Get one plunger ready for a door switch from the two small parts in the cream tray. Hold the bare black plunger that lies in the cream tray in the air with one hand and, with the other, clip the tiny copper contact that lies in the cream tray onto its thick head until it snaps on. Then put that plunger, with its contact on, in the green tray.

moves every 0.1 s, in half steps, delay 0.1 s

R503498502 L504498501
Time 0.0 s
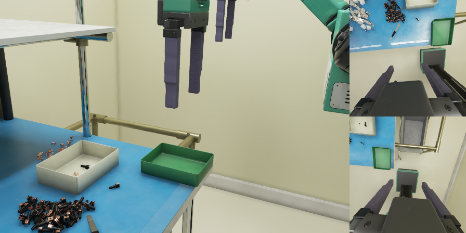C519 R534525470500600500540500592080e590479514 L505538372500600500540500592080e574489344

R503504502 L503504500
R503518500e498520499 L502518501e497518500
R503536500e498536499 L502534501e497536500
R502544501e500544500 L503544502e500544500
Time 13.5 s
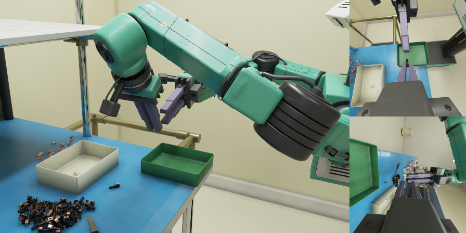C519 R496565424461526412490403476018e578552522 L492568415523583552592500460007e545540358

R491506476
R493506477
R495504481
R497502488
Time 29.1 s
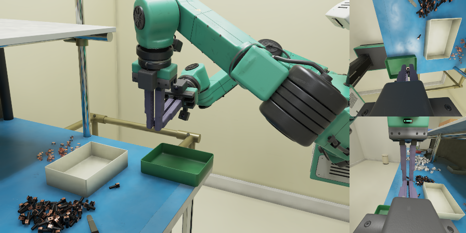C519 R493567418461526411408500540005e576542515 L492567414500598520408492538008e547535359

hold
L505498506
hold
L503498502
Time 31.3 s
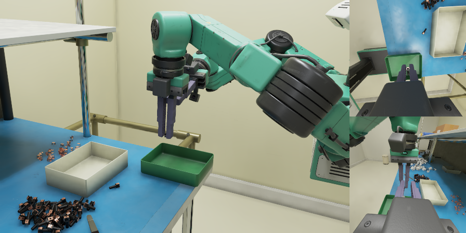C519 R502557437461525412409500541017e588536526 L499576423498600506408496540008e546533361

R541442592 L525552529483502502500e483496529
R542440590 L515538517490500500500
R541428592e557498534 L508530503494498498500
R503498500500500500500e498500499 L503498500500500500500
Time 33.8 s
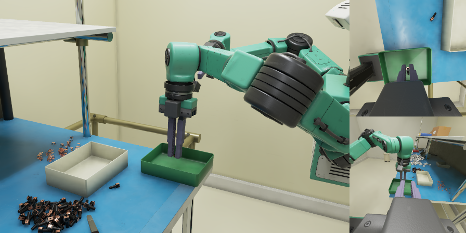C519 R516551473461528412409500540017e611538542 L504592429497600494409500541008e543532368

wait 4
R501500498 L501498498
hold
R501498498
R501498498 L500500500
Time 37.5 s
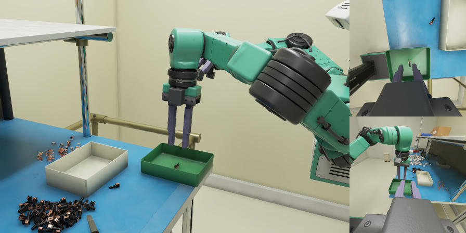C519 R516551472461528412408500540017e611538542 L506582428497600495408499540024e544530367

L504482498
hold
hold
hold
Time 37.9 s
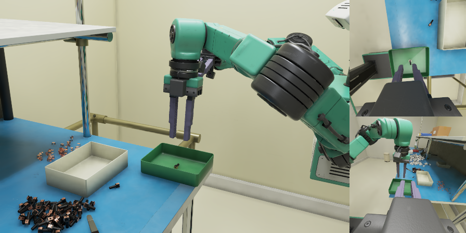C519 R516551472461528412409500540017e611538542 L506579428497600494408500540024e545529367

hold
hold
hold
hold
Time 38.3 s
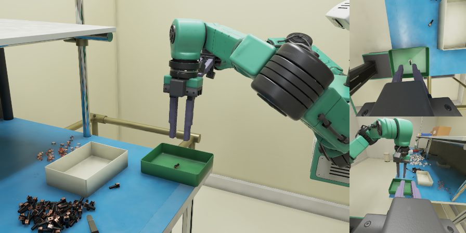C519 R516551472461528412409500540017e611538542 L506579428497600494408500540024e545529367

hold
hold
hold
hold
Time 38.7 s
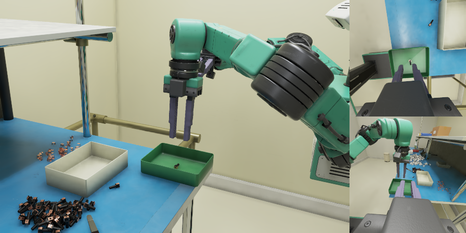C519 R516551472461528412409500540017e611538542 L506579428497600494408500540024e545529367

done
